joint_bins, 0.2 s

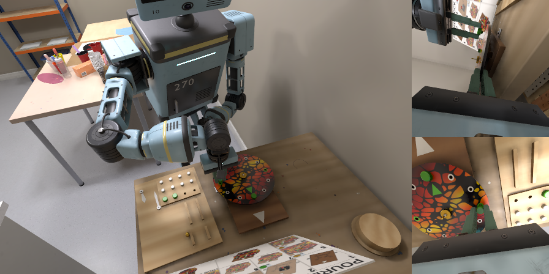R joints 99 32 -84 98 -101 91 -100, 499 -136 66, 1 0 -100, -26 -97 0, 17. L joints 24 4 -64 104 -80 -61 -13, 414 -47 34, 100 -8 0, 0 -1 -100, 6. Torso joints 448. Base. Camera 873 -361 685, -65 33 -69, 51 85 -8

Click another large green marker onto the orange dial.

127 128 127 128 126 127 129 18 128 128 128 128 128 128 128 0 128 128 128 128
